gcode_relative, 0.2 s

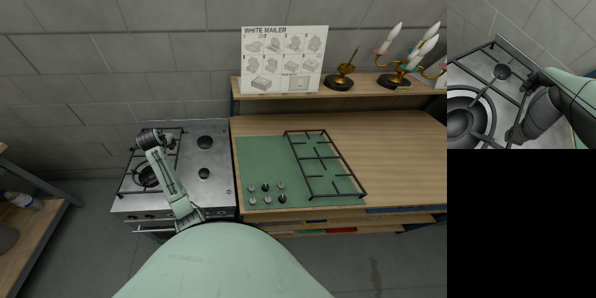R 623 280 996, 0 2 -100, 100 4 0, 93, tips 20 0 149, 30 112 150, 8 112 150, -13 48 80. Base. Head -1 50. Camera 107 -2 1641, 64 -1 -77, -2 -100 0

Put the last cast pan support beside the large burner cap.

G91 G1 X-0.8 Y-47.0 Z0.2 A0.0 B0.0 C0.0 S93.2
